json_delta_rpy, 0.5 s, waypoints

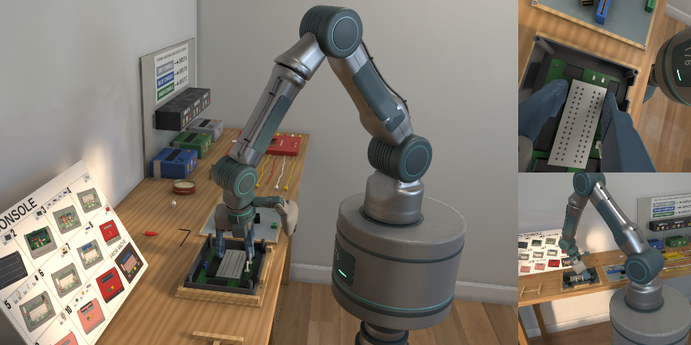R 447 78 29, -19 -29 -94, -93 35 8, 58. Base. Camera 675 1180 660, -21 -91 -35, -98 21 4

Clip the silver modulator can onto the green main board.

{"arm": {"position": {"x": 4.3, "y": -18.5, "z": 34.6}, "rotation": {"roll": 0.6, "pitch": -2.2, "yaw": -8.4}, "grip": 0.54}, "base": {"forward": -0.1, "left": -0.1, "turn_left": 0.0}}
